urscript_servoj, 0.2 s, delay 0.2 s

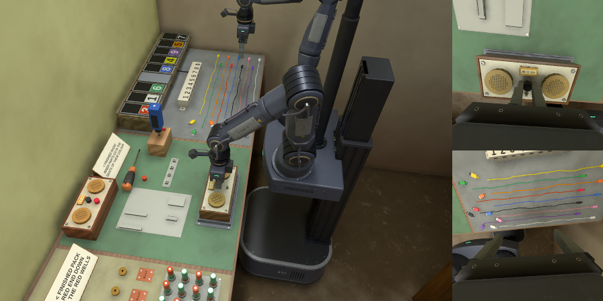R joints 21 -8 17 106 -18 81 -1, 323 -307 1092, 0 0 -100, 0 -100 0, 110. L joints 7 7 -9 128 -27 44 5, 315 306 912, 0 0 -100, 2 -100 0, 17. Torso joints 496. Base. Camera 177 1069 1890, 10 -68 -72, -99 -17 2
servoj([0.3601, -0.1453, 0.2911, 1.8580, -0.3112, 1.4061, -0.0221]) # right
rq_move(0) # right
servoj([0.1220, 0.1159, -0.1488, 2.2262, -0.4751, 0.7601, 0.0911]) # left
rq_move(216) # left
set_torso([0.496])
set_base([0.000, 0.000, 0.0000])

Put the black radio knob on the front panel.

servoj([0.1286, 0.1363, -0.1549, 2.2331, -0.4839, 0.7312, 0.0949]) # left
rq_move(255) # left
set_base([0.000, 0.000, -0.0001])
